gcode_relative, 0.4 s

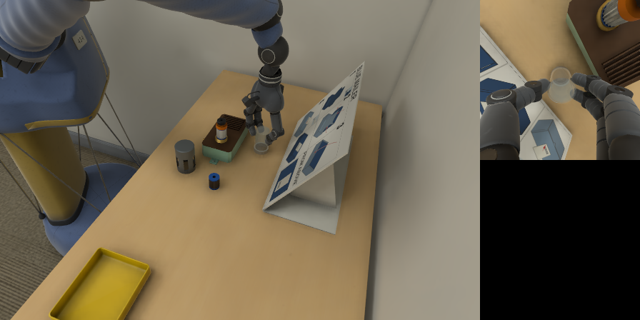R 711 -370 67, 0 -1 -100, -45 89 0, 36, tips 0 -29 176, 15 29 177, -15 30 178. Base. Camera 524 -1115 686, 12 71 -69, 99 -12 5

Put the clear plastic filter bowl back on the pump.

G91 G1 X-0.2 Y0.3 Z27.5 A0.1 B0.1 C15.9 S21.0
